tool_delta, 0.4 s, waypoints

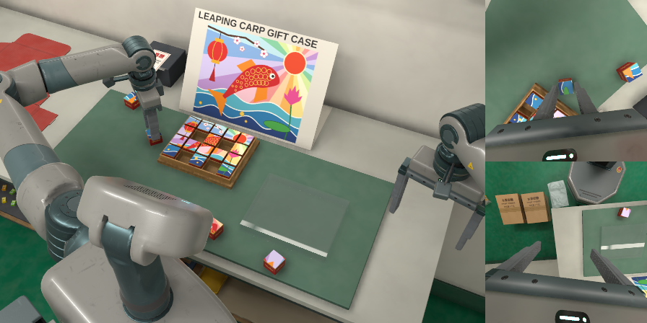R 351 870 598, 0 100 0, -78 0 62, 128. L -260 1066 1053, 0 100 0, -40 0 92, 42. Base. Camera 1921, -1 75 66, 100 1 0

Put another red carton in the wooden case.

R500500500 L500500506500500500500 B500500500
